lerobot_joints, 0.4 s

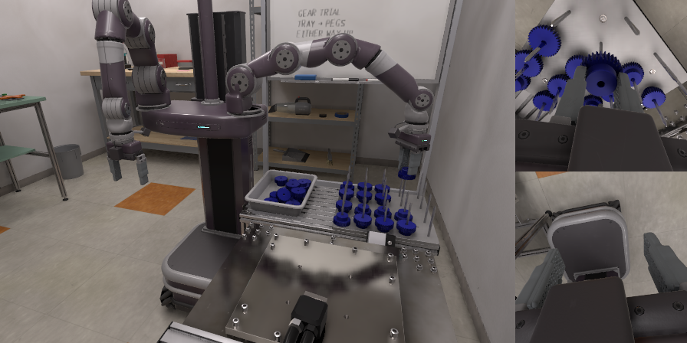R joints -17 16 43 110 0 11 16, 332 -106 131, 0 0 -100, 0 -100 0, 94. L joints 94 64 5 58 0 52 30, 21 730 138, 0 1 -100, 83 56 1, 34. Torso joints 579. Base. Camera 1045 582 524, -87 -31 -39, -33 94 -2
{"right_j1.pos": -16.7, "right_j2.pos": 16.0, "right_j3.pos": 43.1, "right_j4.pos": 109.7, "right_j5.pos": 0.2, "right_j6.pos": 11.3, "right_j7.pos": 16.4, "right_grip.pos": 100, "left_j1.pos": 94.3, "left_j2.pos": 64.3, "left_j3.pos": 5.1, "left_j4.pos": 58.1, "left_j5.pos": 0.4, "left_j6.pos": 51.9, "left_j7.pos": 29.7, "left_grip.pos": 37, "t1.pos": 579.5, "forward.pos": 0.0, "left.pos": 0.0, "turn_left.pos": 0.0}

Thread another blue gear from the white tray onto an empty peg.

{"right_j1.pos": -16.7, "right_j2.pos": 15.9, "right_j3.pos": 43.1, "right_j4.pos": 109.7, "right_j5.pos": 0.2, "right_j6.pos": 11.3, "right_j7.pos": 16.5, "right_grip.pos": 100, "left_j1.pos": 94.3, "left_j2.pos": 67.6, "left_j3.pos": 6.2, "left_j4.pos": 56.9, "left_j5.pos": 0.5, "left_j6.pos": 48.5, "left_j7.pos": 29.7, "left_grip.pos": 26, "t1.pos": 579.4, "forward.pos": 0.0, "left.pos": 0.1, "turn_left.pos": 0.0}
